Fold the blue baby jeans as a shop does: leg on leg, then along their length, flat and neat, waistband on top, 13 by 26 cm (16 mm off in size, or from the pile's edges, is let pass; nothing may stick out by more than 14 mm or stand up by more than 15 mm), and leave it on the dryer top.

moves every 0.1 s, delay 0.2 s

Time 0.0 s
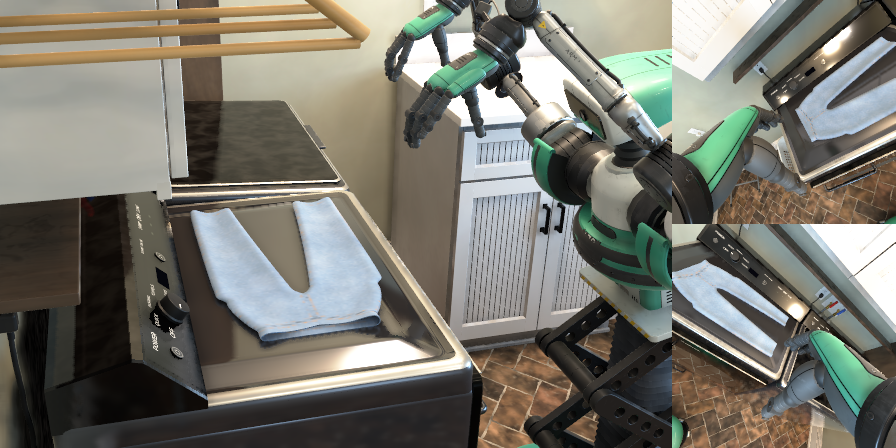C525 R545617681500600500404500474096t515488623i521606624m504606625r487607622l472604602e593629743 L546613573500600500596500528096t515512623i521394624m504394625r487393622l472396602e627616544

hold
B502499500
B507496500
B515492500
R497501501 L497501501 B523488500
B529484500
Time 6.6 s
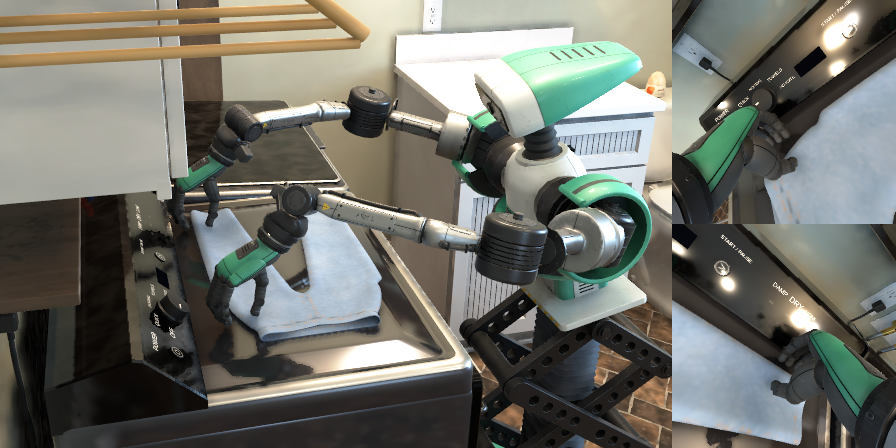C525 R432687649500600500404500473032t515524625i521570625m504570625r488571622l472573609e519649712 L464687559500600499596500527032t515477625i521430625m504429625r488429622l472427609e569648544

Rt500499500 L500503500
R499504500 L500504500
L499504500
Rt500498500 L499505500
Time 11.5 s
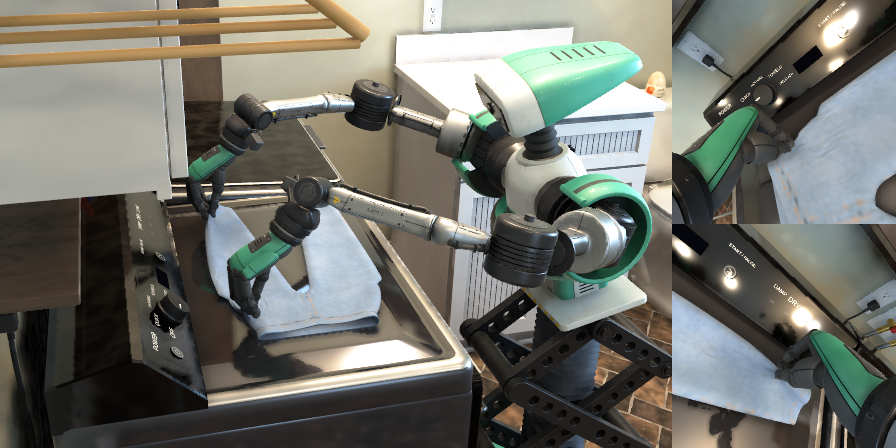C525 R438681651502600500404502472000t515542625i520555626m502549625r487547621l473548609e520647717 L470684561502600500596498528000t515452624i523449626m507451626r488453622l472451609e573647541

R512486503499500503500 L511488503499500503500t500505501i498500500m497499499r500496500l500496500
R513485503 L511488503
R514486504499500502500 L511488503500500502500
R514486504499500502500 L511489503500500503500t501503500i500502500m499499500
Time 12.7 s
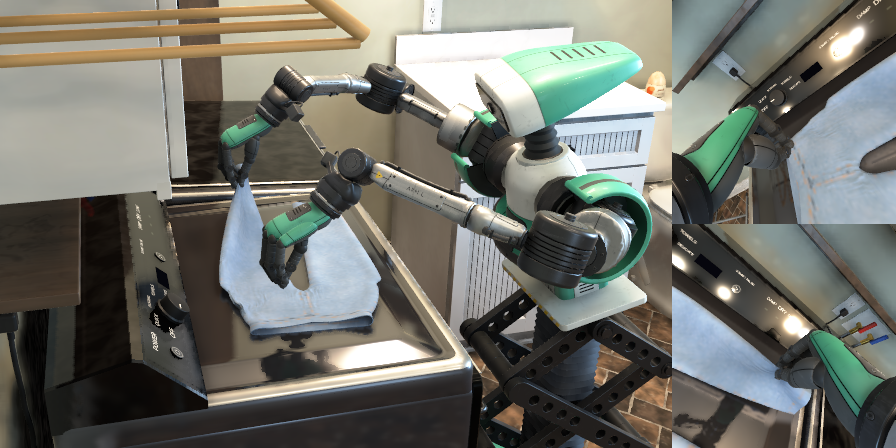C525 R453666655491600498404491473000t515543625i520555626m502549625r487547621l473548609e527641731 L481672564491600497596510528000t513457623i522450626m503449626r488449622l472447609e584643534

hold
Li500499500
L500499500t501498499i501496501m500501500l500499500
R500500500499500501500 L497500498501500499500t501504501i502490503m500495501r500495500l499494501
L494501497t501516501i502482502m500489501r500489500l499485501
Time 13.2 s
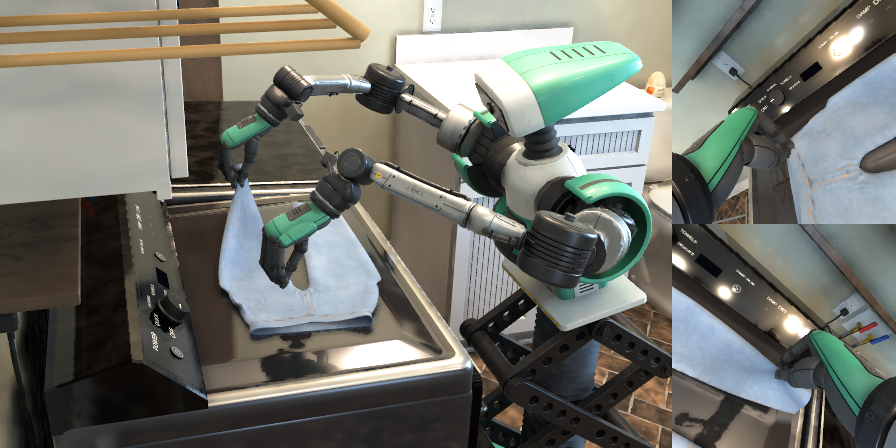C525 R453666655492600498404492473000t515543625i520555626m502549625r487547621l473548609e527641731 L481672564491600497596509528000t513457623i522451625m504449625r488449622l472447609e584643534

L491503495501501498500t501524501i501477501m499477502r500477501l500482500
L490504494501501497500i500482500m500484500r500483500
L489504494501500496500i499490499m500489499r500489499l501492499
L489505494501500496500l501495499
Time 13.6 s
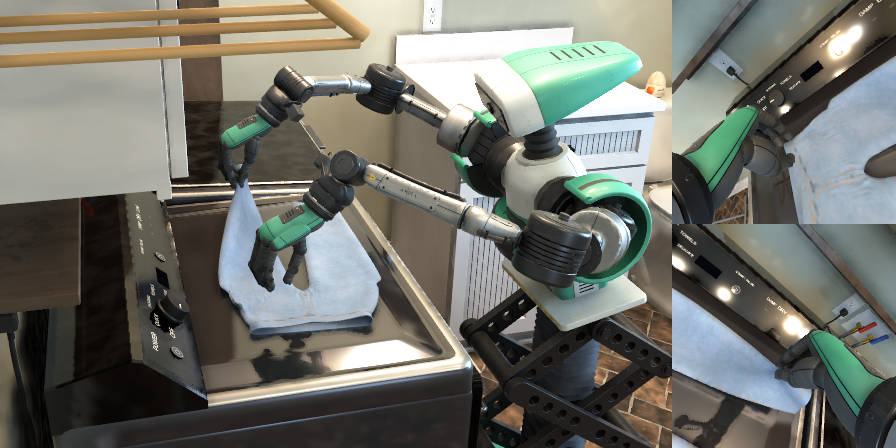C525 R453666655491600497404490473000t515543625i520555626m502549625r487547621l473548609e527642732 L479673562493600498596507527027t514475624i523432627m503432627r487432623l471431610e582644535

L489506494501500496500t501500500i499499499
L490508494501500496500i499500499
L491508495501500497500l500499500
L492509495501500497500t501499500i499501499
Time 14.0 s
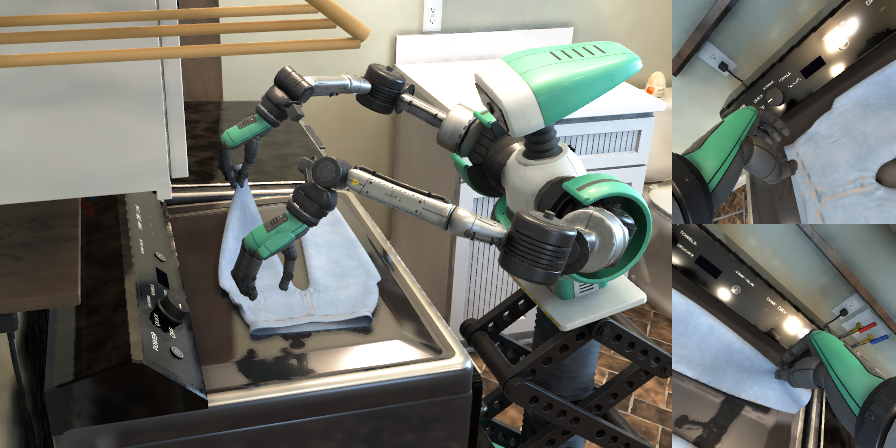C525 R453666655491600497404490473000t515543625i520555626m502549625r487547621l473548609e527642732 L474675560499600500596501527040t514481624i522426626m504426626r487426621l472425609e578644538

L493509496501500496500
L494509497501500496500
L495509498501500497500
L496509498501500497500
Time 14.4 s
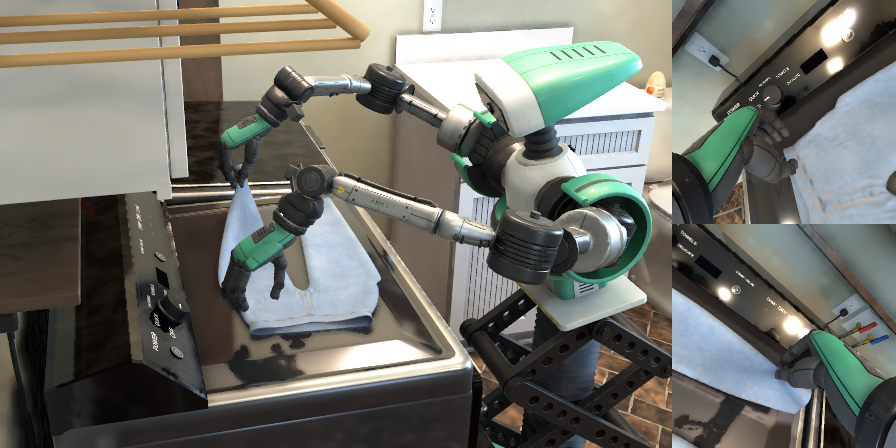C525 R453666655491600497404490473000t515543625i520555626m502549625r487547621l473548609e527642732 L471679558505600502596495527038t515480624i521427625m504426626r487426621l472424609e574646541

L498508498501500497500
L499507498
L499504499500500499500
hold
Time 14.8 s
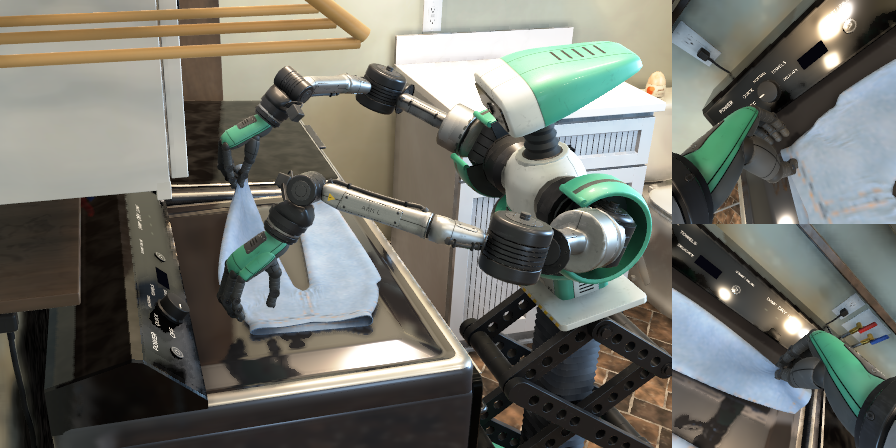C525 R453666655491600497404491473000t515543625i520555626m502549625r487547621l473548609e527642732 L470683557509600503596490527038t515480624i521427625m504426626r487426621l472424609e571647543

hold
hold
L501502500
L501506499
L500510499
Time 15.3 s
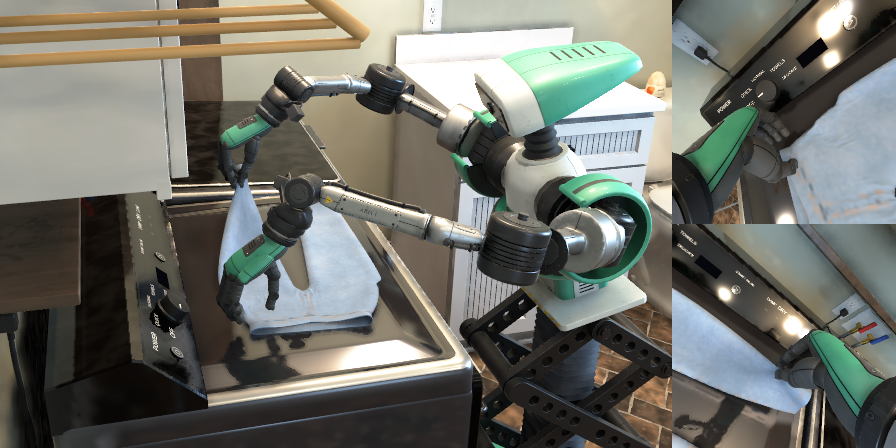C525 R453666655491600497404491473000t515543625i520555626m502549625r487547621l473548609e527642732 L470683557510599503596490527038t515480624i521427625m504426626r487426621l472424609e570647543

L500511499
L500510499
L500509500
R501499500 L500508500
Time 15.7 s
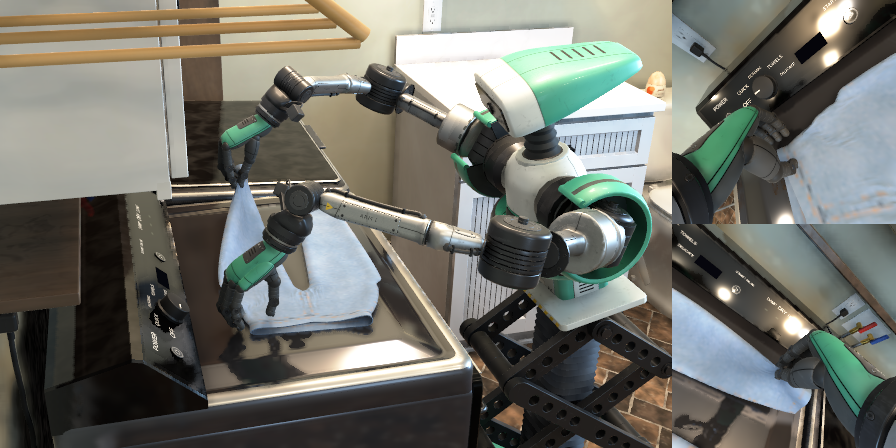C525 R453666655491600497404491473000t515543625i520555626m502549625r487547621l473548609e527642732 L470687557510599503596490527038t515480624i521427625m504426626r487426621l472424609e571649542

L501507501500500499500
Lm501500500
hold
L501505500i500500501
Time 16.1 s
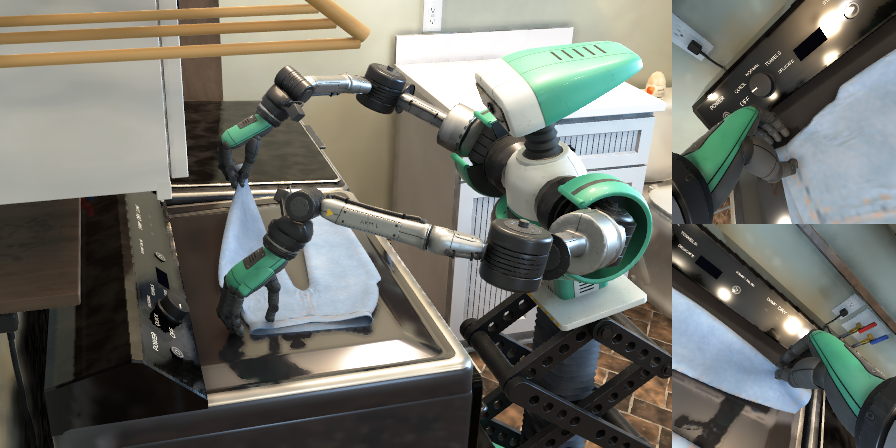C525 R453666655491600497404490473000t515543625i520555626m502549625r487547621l473548609e527642732 L470689557509600503596491527038t515480624i521427625m503427625r487426621l472424609e571650542

hold
Lm500499501
L501505500
hold
L500505500
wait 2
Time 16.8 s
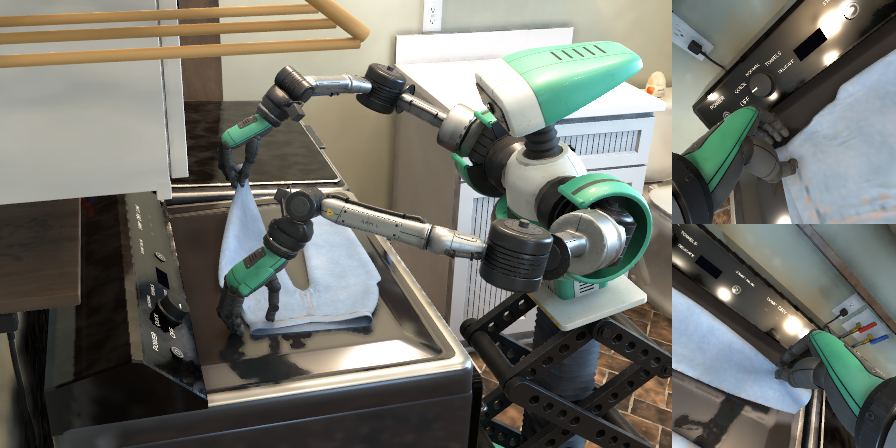C525 R453666655491600497404490473000t515543625i520555626m502549625r487547621l473548609e527642732 L470689557509600503596491527038t515480624i521427625m504427625r487426621l472424609e571650542

Lm499499500
L501505500499500499500t500498500i500503500m499503500r500502500l500504500
L503505501499500502500t500496500i500505500m500505500r500505500l500506500
L505506501498500504500m500505500
L505505501499500503500t500496500i500505500m500505500r500505500l500505500
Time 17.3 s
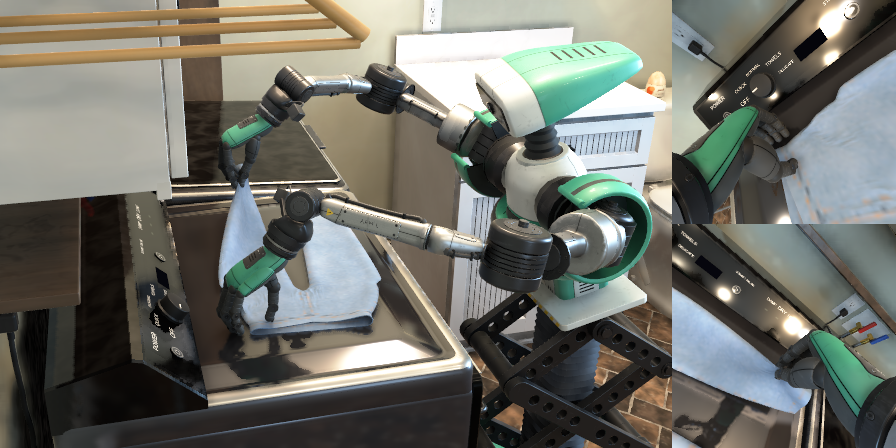C525 R453666655491600497404490473000t515543625i520555626m502549625r487547621l473548609e527642732 L470689557507600502596492527034t515478624i521429625m504430625r487428621l472428609e572650541

L505505501t500497500i500506500m500505500r500505500l500505500
L504504501t500497501i500506500m500505500r500505500l500505500
L504504501t500497501i500506500m500505500r500505500l500505500
L504504501t500497501i500506500m500506500r500505500l500505500
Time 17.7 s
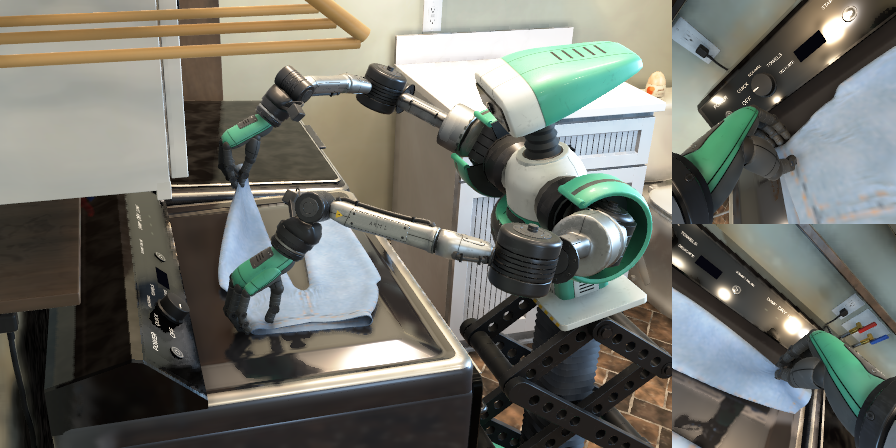C525 R453666655491600497404490473000t515543625i520555626m502549625r487547621l473548609e527642732 L471689557503600501596496527025t515474624i521433626m504435625r487434621l472433609e574650539

L504505500t500496500i500507500m500506500r500505500l500505500
L504505500500500498500t500495500i500507500m500506500r500505500l500505500
L504504500t500495500i500507500m500506500r500505500l500505500
L504505500500500498500t500495500i500507499m500506499r500505500l500505500
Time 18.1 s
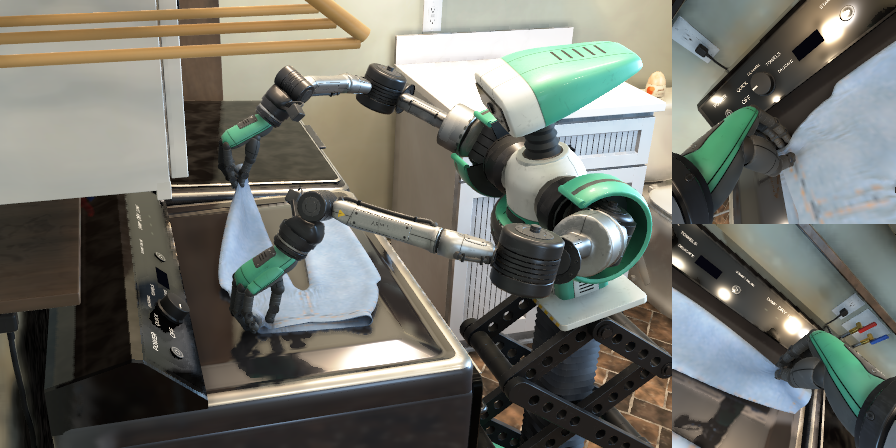C525 R453666655491600497404490473000t515543625i520555626m502549625r487547621l473548609e527642732 L472689558504600501596495527011t515468624i521441626m504442626r487441621l472440609e575650539

L504505500500500498500t500495500i500508499m500507499r500505500l501505500
Lt500494500i500508499m500507499r500505500l501505500
L502504500501500498500t500494500i500507499r500505500l500505500
Lt501492498m501504498r500506500l500505500
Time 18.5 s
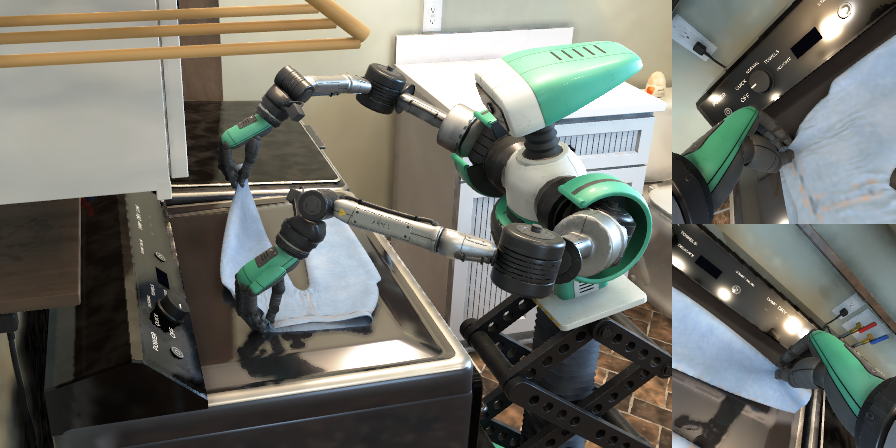C525 R453666655491600497404490473000t515543625i520555626m502549625r487547621l473548609e527642732 L473689558506600501596494527002t515464625i521446626m503447626r487446622l472446609e575650538

Lt503477491i499513495m501508496l500503500
L501505499t505465484i497520491m501512494
Lt506462480i497522489m501513493
Lt505463481i496521490
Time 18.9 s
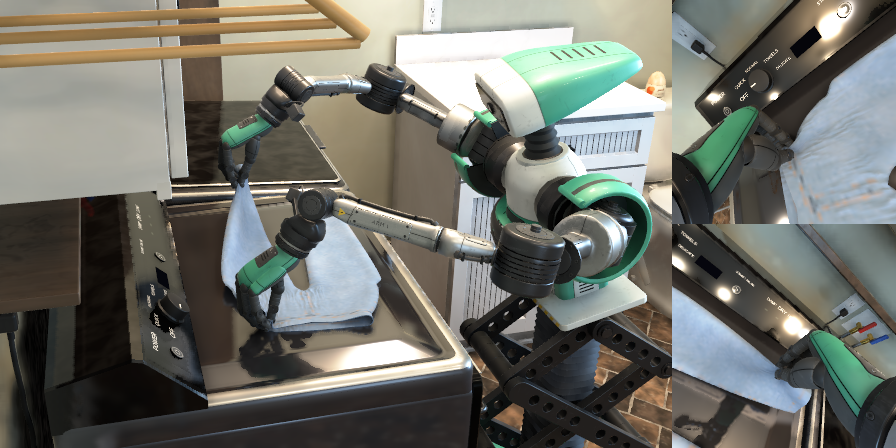C525 R453666655491600497404490473000t515543625i520555626m502549625r487547621l473548609e527642732 L474689558507600502596492527000t514463625i522449626m503448626r487452622l472451609e575650539

Lt505463481
Li497522489
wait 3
L501503499499500500500
L502500498499500501500
R500499500 L503497498499500502500
R501498500500500501500 L504495497
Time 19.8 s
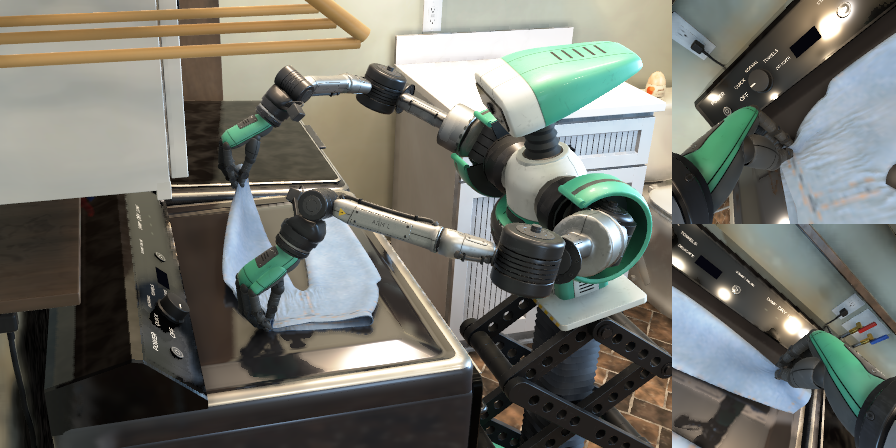C525 R453666655491600497404490473000t515543625i520555626m502549625r487547621l473548609e527642732 L474689558507600502596493527000t514461625i522449626m502450625r487453622l472451609e575650538

R502498500 L504492498499500503500m503511495
R502498501500500501500 L505490499499500503500
R502498501500500501500 L506489499499500504500
R503498501 L507489499499500504500t506464481
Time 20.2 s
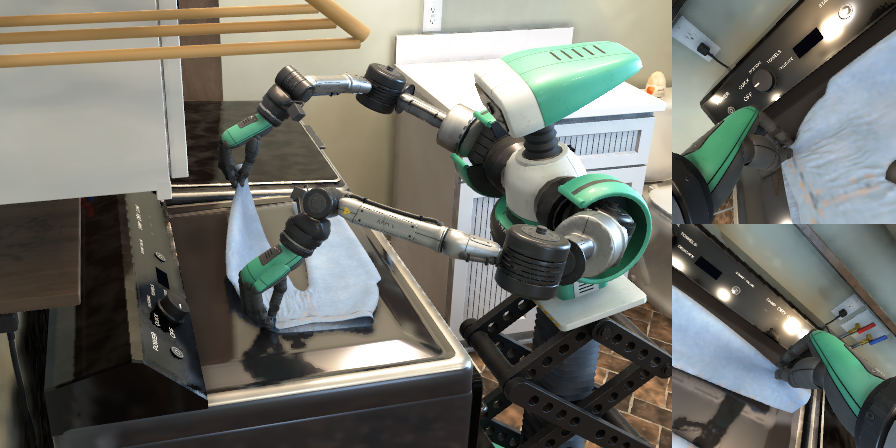C525 R453666655490599497404490473000t515543625i520555626m502549625r487547621l473548609e528642732 L475687557504600501596496527000t514461625i522449626m502451625r487453622l472451609e577650537

R503498501500500501500 L508489499499500504500
R503497501500500502500 L509490499499500503500m503511494
R503496501 L509490499499500503500
R504497501499500501500 L510490500499500504500
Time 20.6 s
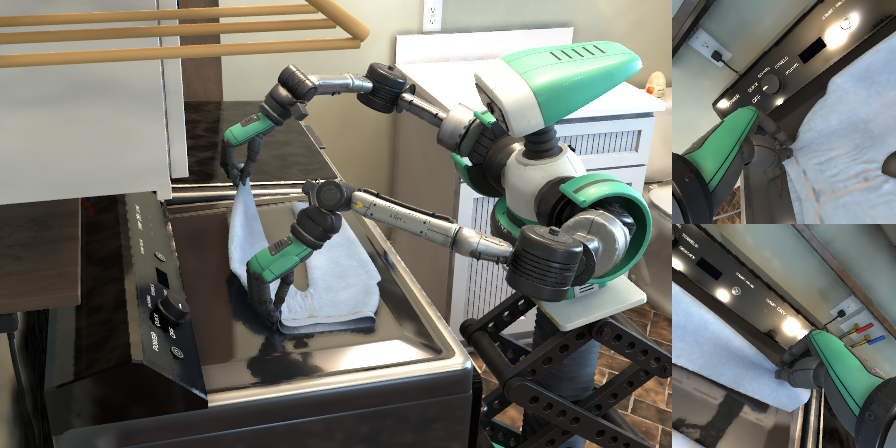C525 R454665655489599497405489473000t515543625i520555626m502549625r487547621l473548609e528641733 L477683557499600499596501527000t514461625i522449626m502451626r487453622l472451609e581649535

R505497501499500501500 L511490500499500504500
R505497501 L512491501499500503500
R505496501500500501500 L511492501499500503500
R505496502500500501500 L511493501499500503500
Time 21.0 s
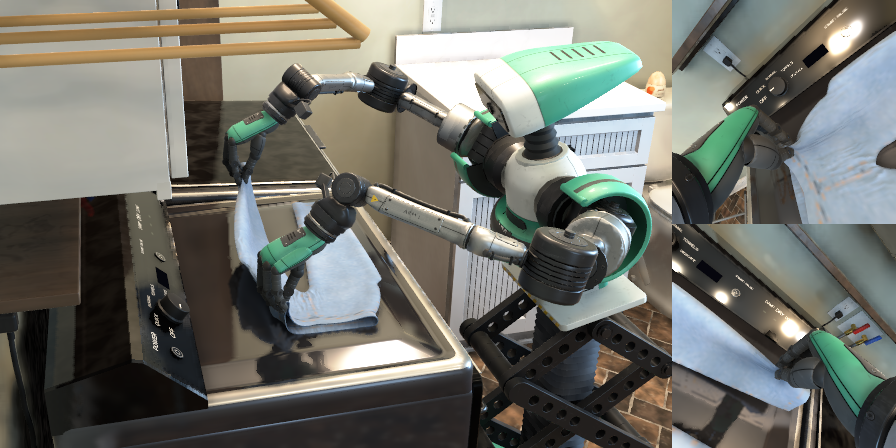C525 R455664655487599496405486473000t515543625i520555626m502549625r487547621l473548609e529641734 L481679557494600498596507527000t516461625i522449626m508450626r487453622l472451609e585649532

R505496502 L511493501499500503500
R505497502500500501500 L511493502499500503500
R505497501 L510494502500500503500e510499496
R505497501499500501500 L509496502500500503500e510499496
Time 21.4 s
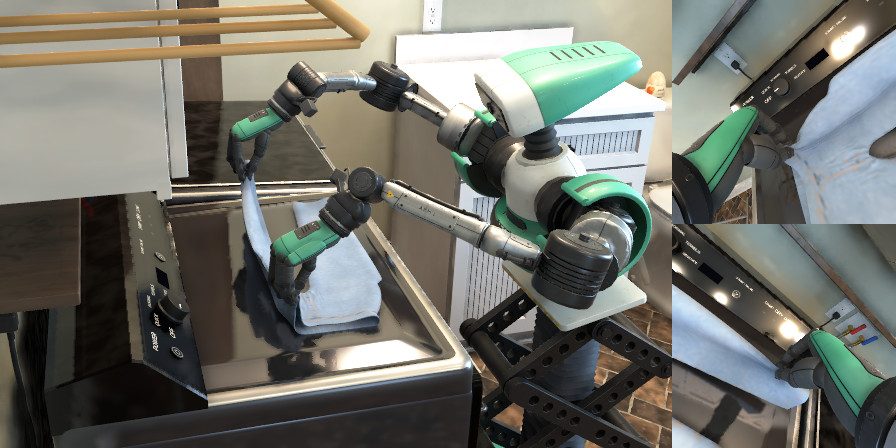C525 R457663656485599496405485473000t515543625i520555626m502549625r487547621l473548609e530641736 L485676557489599496596511527000t516461625i522449626m508450626r487453622l472451609e590649530

R505498501 L508497501e510499496
R504498501500500501500 L507498501499500502500
L504498501
hold
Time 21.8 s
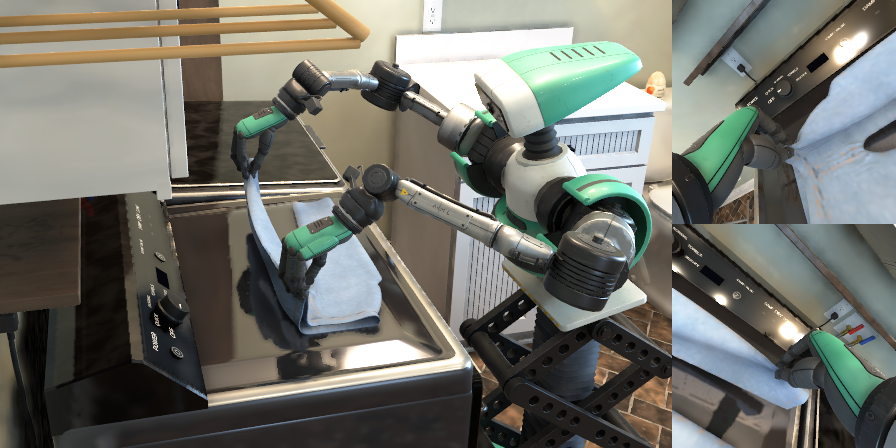C525 R459662656484599495405484473000t515543625i520555626m502549625r487547621l473548609e531641737 L489674558485599496595516527000t516461625i522449626m508450626r487453622l472451609e594649528

hold
hold
hold
hold
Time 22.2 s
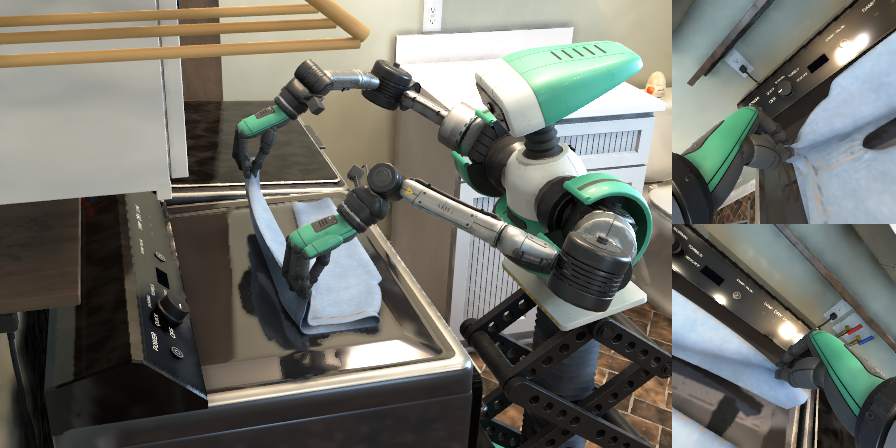C525 R459661657484599496405483473000t515543625i520555626m502549625r487547621l473548609e531641737 L490674558484599495595517527000t516461625i522449626m508450626r487453622l472451609e595649528

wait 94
R504499501500500501500 L503499500500500501500
R507498502499500502500 L505498501500500502500
R511497503499500503500 L507498502499500503500
R513497504499500504500 L509498502499500503500
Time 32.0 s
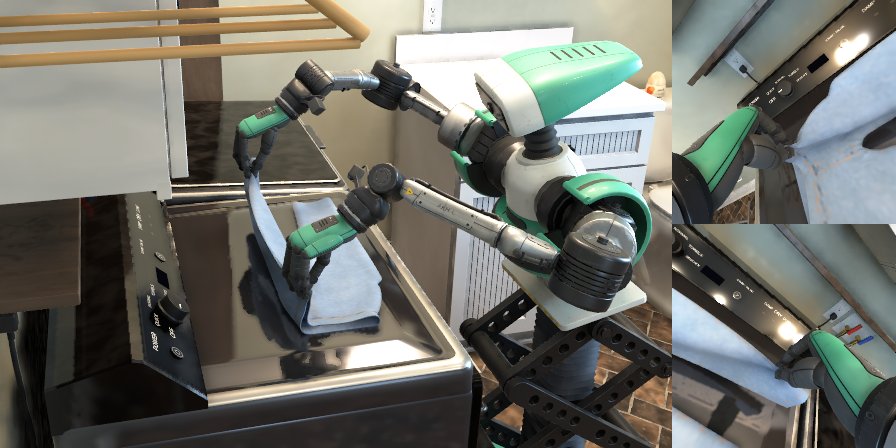C525 R460662657483598496405483473000t515543625i520555626m502549625r487547621l473548609e531641738 L490674558483598495595517527000t516461625i522449626m508450626r487453622l472451609e595649528

R514498504499500504500 L510499502499500503500
R515500504499500504500 L510499502499500503500
R517501505499500504500 L511499502499500504500
R518502505499500504500e511502514 L511499503499500504500
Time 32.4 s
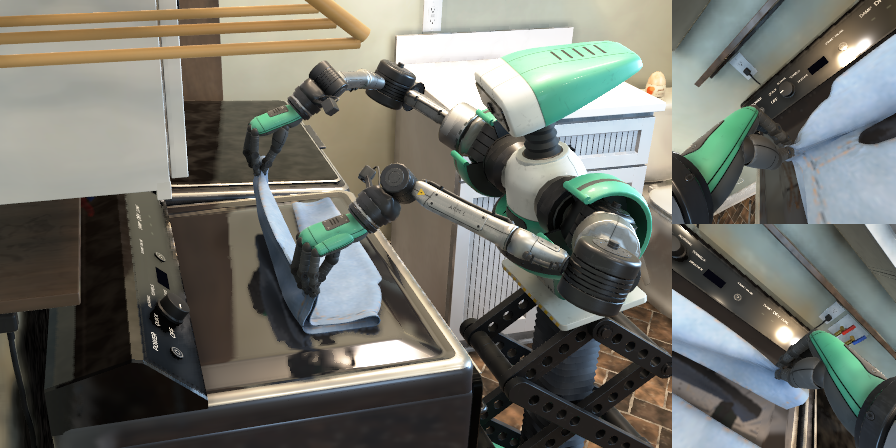C525 R465661658478597494406477473000t515543625i520555626m502549625r487547621l473548609e533642742 L493673559479598494594522527000t516461625i522449626m508450626r487453622l472451609e598650526

R519503505498500504500 L512500503499500504500
R519504505498500504500 L512501503499500504500
R519505506499500504500 L512501503499500504500
R519506505499500504500 L512502503499500503500
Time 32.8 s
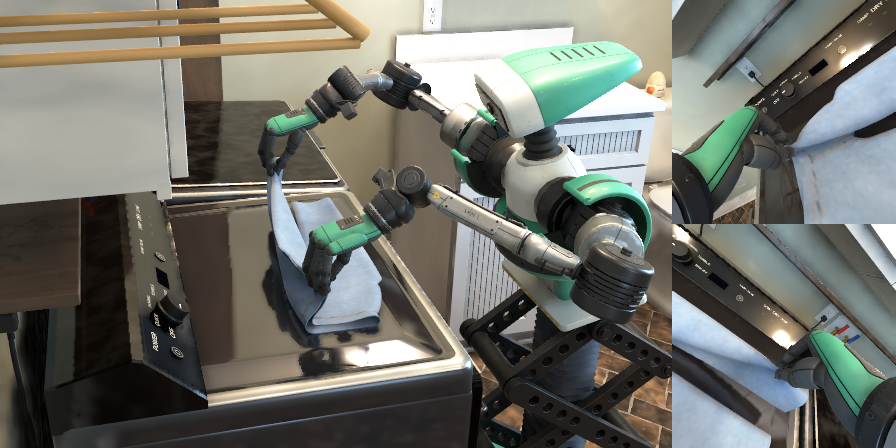C525 R472662660472596492408471474000t515543625i520555626m502549625r487547621l473548609e537643748 L497673560474596492592528526000t517461625i522449626m508450626r487453622l472451609e603652525

R518507505499500504500 L511503503499500503500
R516508504499500504500 L511503502500500504500
R514508504499500504500 L510503502499500504500
R513508504499500503500 L509503502499500503500
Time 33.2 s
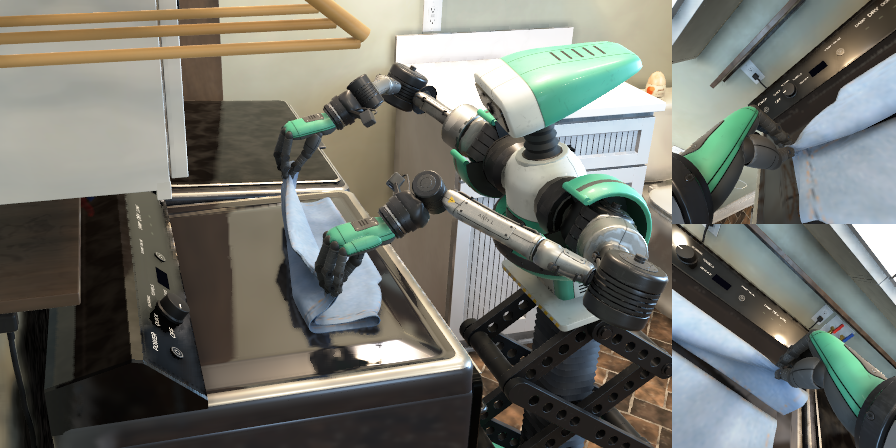C525 R479665662465593490410464475000t515543625i520555626m502549625r487547621l473548609e542648754 L502675561468594491591533526000t517461625i522449626m508450626r487453622l472451609e609654523

R511508503499500503500 L507503502499500502500t503463481
R509507502 L506503501500500502500
R505504501 L503502501
hold
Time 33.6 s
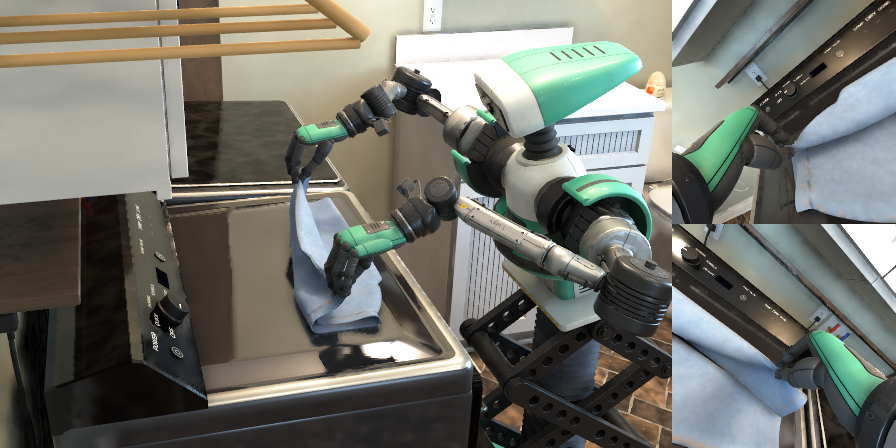C525 R483668663461591489412460475000t515543625i520555627m502549625r487547621l473548609e544650757 L505676562465593490589537526000t517461625i522449626m508450626r487453622l472451609e611656522

hold
hold
hold
R500499500500500501500
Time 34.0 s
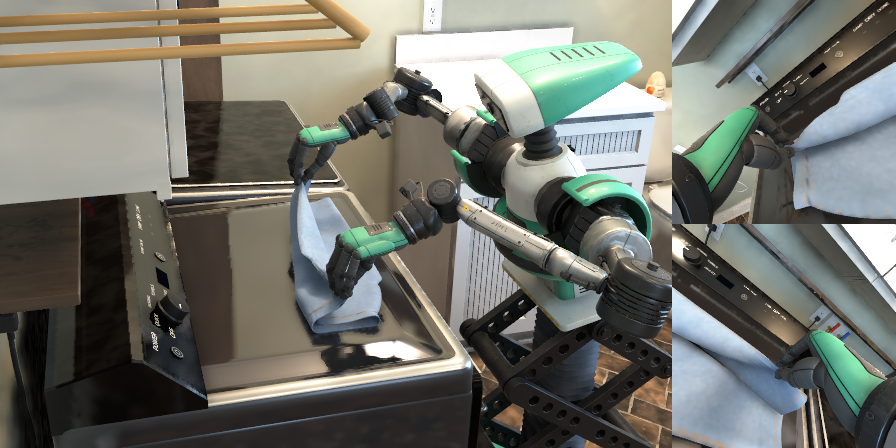C525 R484668664461592489412460475000t515543625i520555627m502549625r487547621l473548609e545651757 L505676562464593490589537526000t517461625i522449626m508450626r487453622l472451609e612656522

hold
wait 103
R503500501500500499500 L502500500
R506501502 L503501501499500501500
R508502503500500498500 L504502501
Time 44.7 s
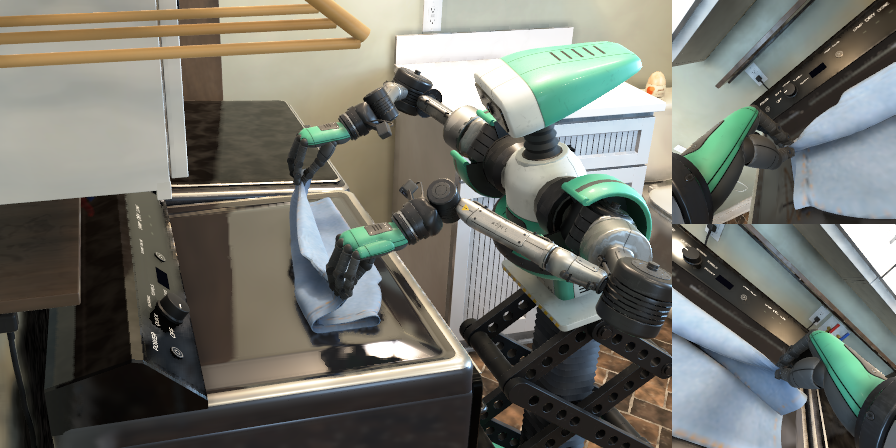C525 R484668664461591489412459475000t516543625i520555627m502549625r487547621l473548609e545651757 L505676562464593490589537526000t517461625i522449626m508451626r487453622l472451609e612656522

R509503503501500497500 L505502501500500501500
R510504503501500497500 L505502501500500501500
R511504503501500497500 L505503501
R511505503501500497500 L506503501499500502500
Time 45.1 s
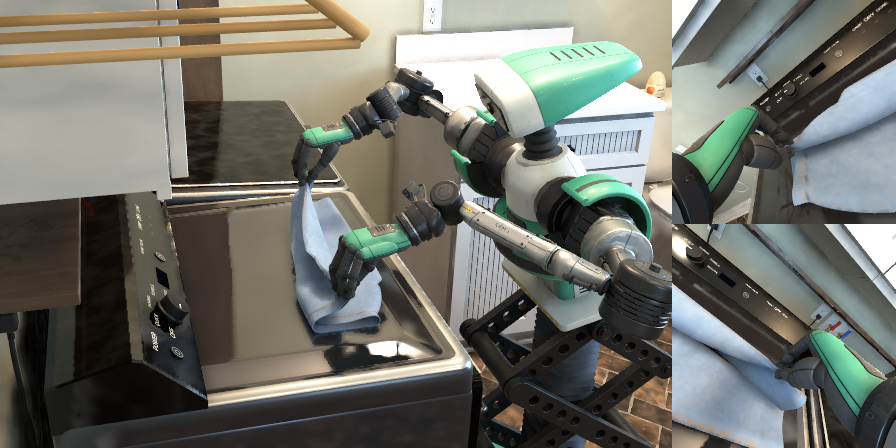C525 R487669665463592489411462475000t516543625i520555627m502549625r487547621l473548609e546651758 L507677562463592489589538525000t517461625i522449626m508451626r487453622l472451609e613657522

R511506503501500496500 L506503501
R510508503501500496500 L506504501
R510508503501500496500 L505504501500500501500
R509509503502500496500 L505504501500500502500
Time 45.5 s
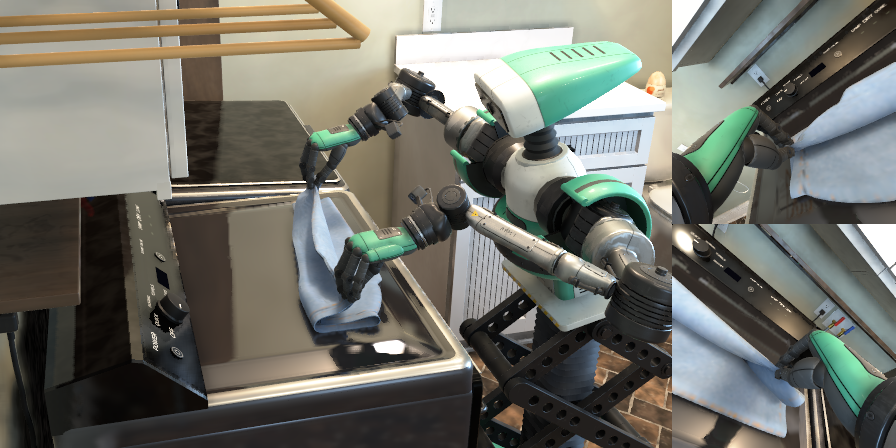C525 R491672666467594490410466475000t516543625i520555627m502549625r487547621l473548609e547652759 L509678563461591489588541525000t517461625i522449626m508451626r487453622l472451609e616658522

R509509503502500496500 L505504501
R508509502501500496500 L505505501499500501500
R507509502501500496500 L505505501499500501500
R506509502501500496500 L505505501499500502500
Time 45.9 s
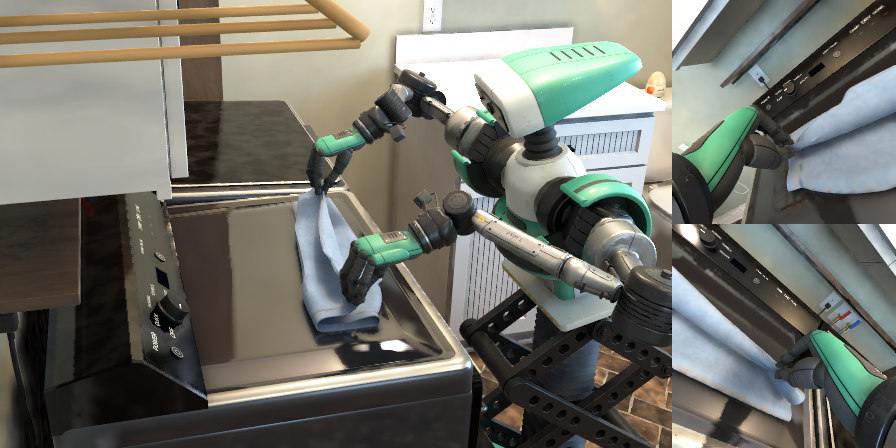C525 R495676667473596493408472474000t516543625i520555627m502549625r487547621l473548609e548653760 L511680563459591488587542525000t517461625i522449626m508451626r487453622l472451609e618659522

R506509502501500497500 L504504501
R505509501501500497500 L504503501500500501500
R504508501501500497500 L504503501500500501500
R502507501 L503503501
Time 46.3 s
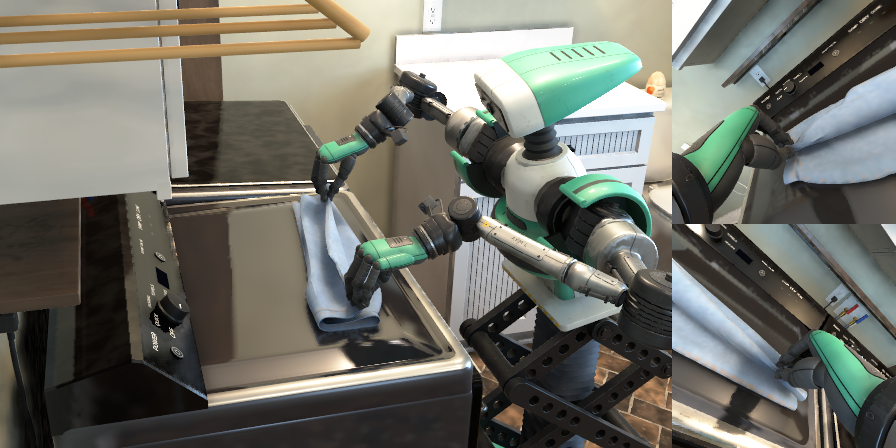C525 R498679668477597494406476474000t516543625i520555627m502549625r487547621l473548609e548654761 L512682564457590487586544524000t517461625i522449626m508451626r487453622l472451609e620660521

R502505501500500498500e502499501 L502503500500500501500
R501503501e502498501
hold
hold
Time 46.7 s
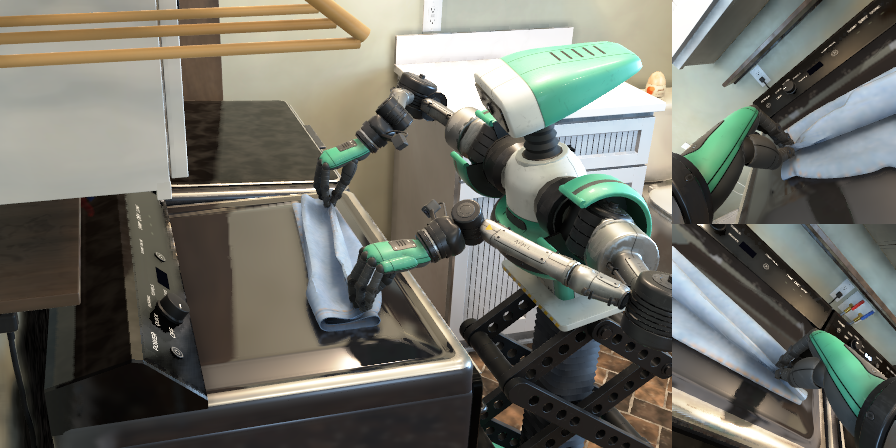C525 R499683668481598494406480473000t516543625i520555627m502549625r487547621l473548609e549654761 L513683564456589487586545524000t517461625i522449626m508451626r487453622l472451609e621661521

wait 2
Lt503464481
Lt501474488i498514494m497505496r500495501l499495501
Lt499496497i499497499m497493499r500490500l498488501
Lt498512500i499485500m498482501r499481500l500482500
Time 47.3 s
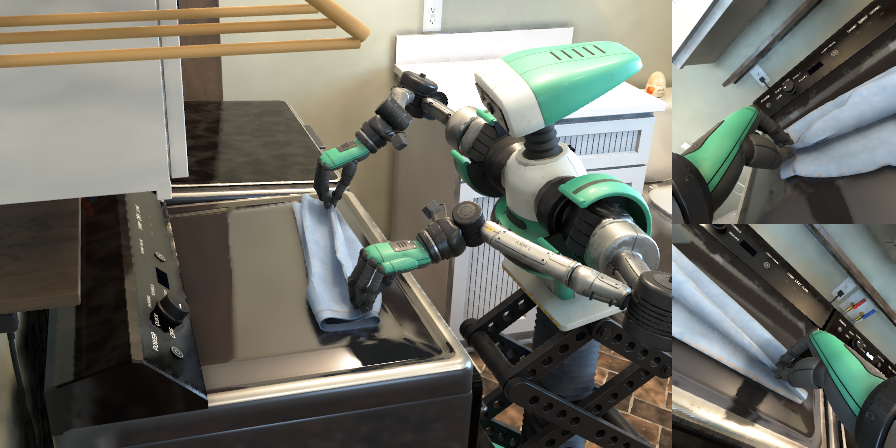C525 R499683668481598494406480473000t516543625i520555627m502549625r487547621l473548609e549654761 L513683564456589487586546524000t517461625i522449626m508451626r487453622l472451609e622661521

Lt498515500i499484500m498486499r500486500
Lt499516500i498484499m498487499r501492500
Lt500506500i499494499m499495499r501495500l501495500
L500499501
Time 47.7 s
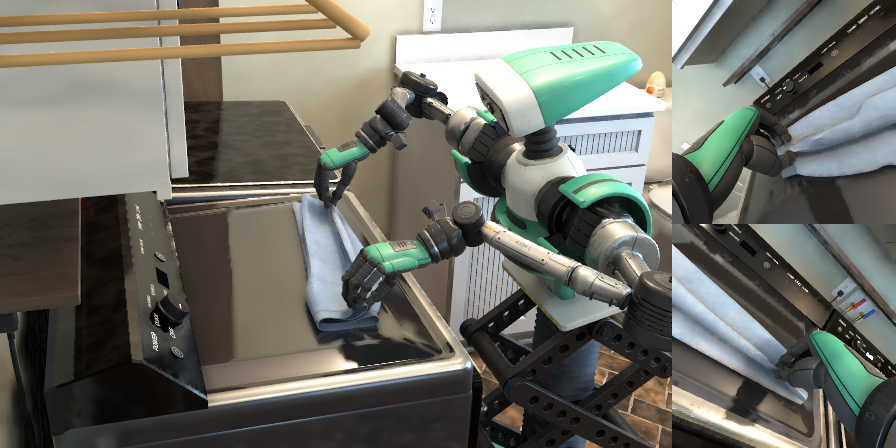C525 R499683668481598494406480473000t515543625i520555627m502549625r487547621l473548609e549654761 L513683564456589487586546524022t515472624i522434626m504435625r487435622l472433609e622661521

Lt500499500i500502500
L500499500t500499500
L500498500
L499498500
L499497500
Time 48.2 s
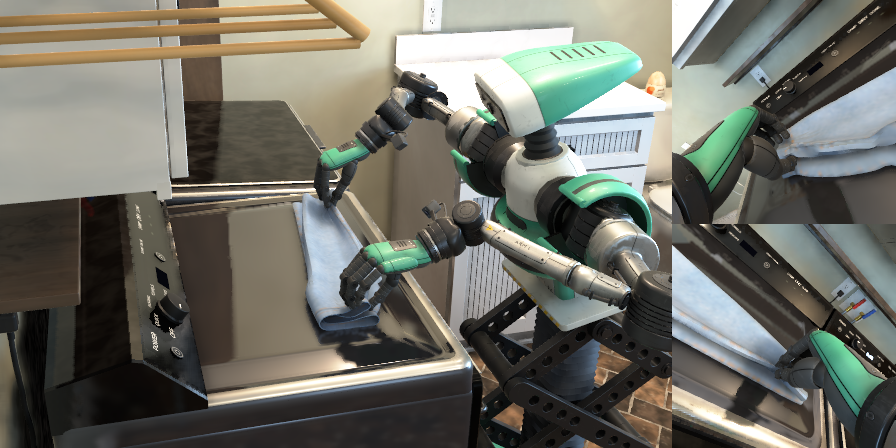C525 R499683668481598494406480473000t515543625i520555627m502549625r487547621l473548609e549654761 L513683564456589487586546524029t515475624i521432625m504431625r488431622l473430610e621661521

L499497500
L499497499
L499495499500500499500
L499492500501500497500
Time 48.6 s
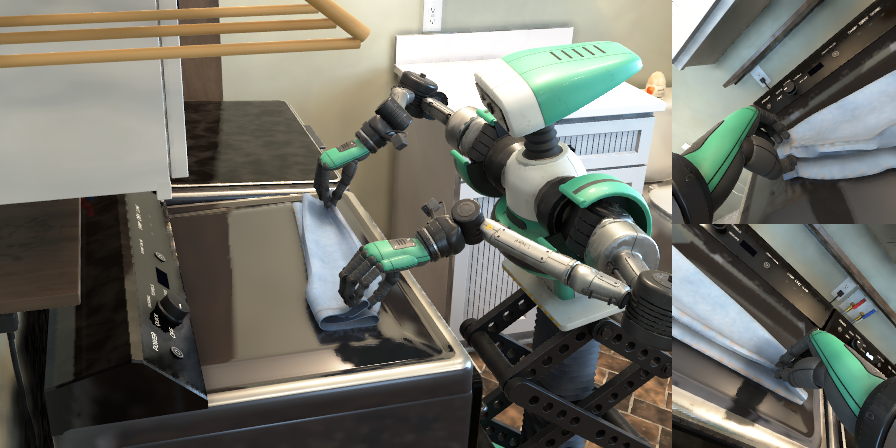C525 R499683668481598494406480473000t515543625i520555627m502549625r487547621l473548609e549654761 L513682564456589487586546524028t515475624i521432625m504431625r488431622l473430610e621661521

L498489500501500496500
L497488500501500495500
L496487500501500495500e490490501
L496487501501500494500e491489502
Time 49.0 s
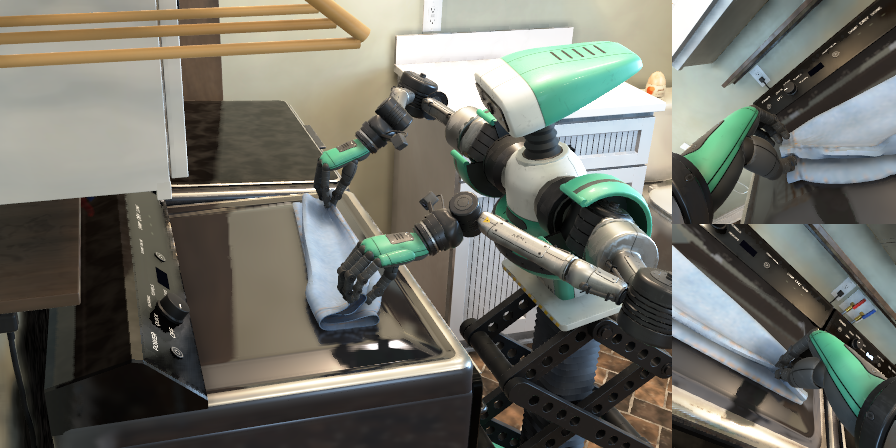C525 R499683668481598494406480473000t515543625i520555627m502549625r487547621l473548609e549654761 L512680564459590488587543525028t515475624i521432625m504431625r488431622l473430610e619660521

L496487501501500494500e489488503
L495489501502500494500
L494489501502500495500
L494488501501500495500
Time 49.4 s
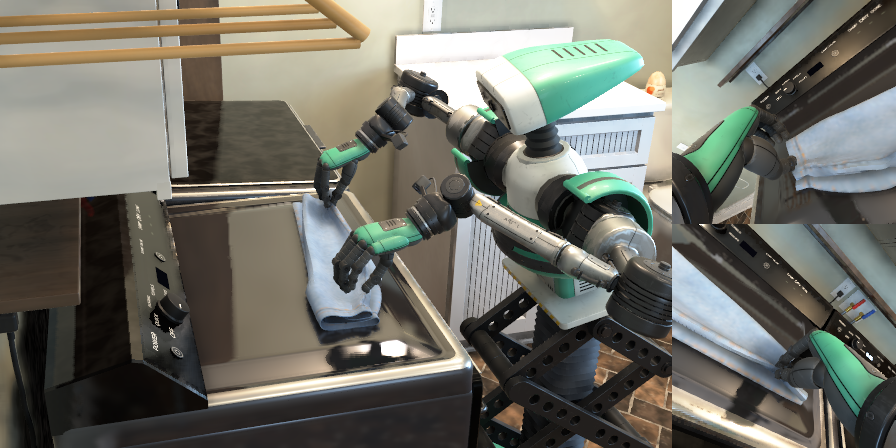C525 R499683668481598494406480473000t515543625i520555627m502549625r487547621l473548609e549653761 L511675564466594490590535525028t515475624i521432625m504431625r488431622l473430610e615655522

L496491501501500495500
L496493502501500496500
hold
L499498500
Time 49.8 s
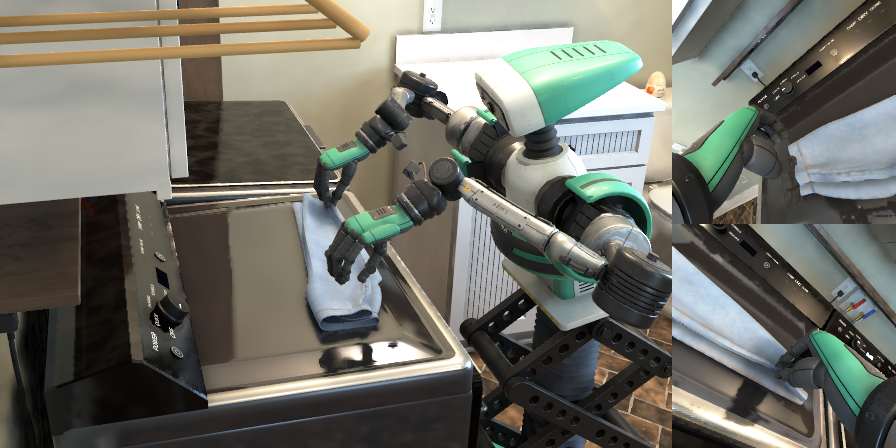C525 R499683668481598494406480473000t515543625i520555627m502549625r487547621l473548609e549653761 L509671564474596492593528526028t515475624i521432625m504431625r488431622l473430610e610652523

hold
hold
hold
L501500505500500499500t500506500i500493500m500494500r500493500l500493500
